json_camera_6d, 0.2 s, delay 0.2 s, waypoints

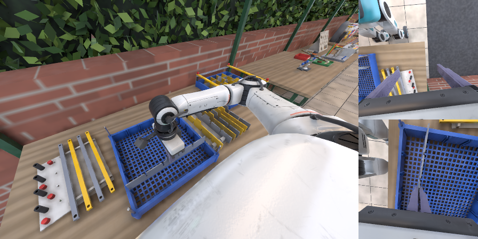R -33 157 493, 3 70 71, -56 -58 60, 3. L -464 251 116, 0 72 70, -78 44 -45, 128. Base. Head -38 44. Camera 559, 0 -72 -70
{"right": {"position": [-0.033, 0.157, 0.493], "rotation": [-0.831, 0.416, -0.370, -0.556, -0.580, 0.595], "gripper": 0.003}, "left": {"position": [-0.464, 0.251, 0.116], "rotation": [0.624, 0.545, -0.560, -0.782, 0.436, -0.446], "gripper": 0.128}, "base": [0.000, 0.000, 0.000], "head": [-0.671, 0.772]}

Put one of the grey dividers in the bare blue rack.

{"right": {"position": [-0.031, 0.166, 0.503], "rotation": [-0.831, 0.415, -0.371, -0.556, -0.580, 0.595], "gripper": 0.000}, "left": {"position": [-0.465, 0.251, 0.116], "rotation": [0.624, 0.545, -0.560, -0.782, 0.436, -0.446], "gripper": 0.128}, "base": [0.000, 0.000, 0.001], "head": [-0.671, 0.772]}
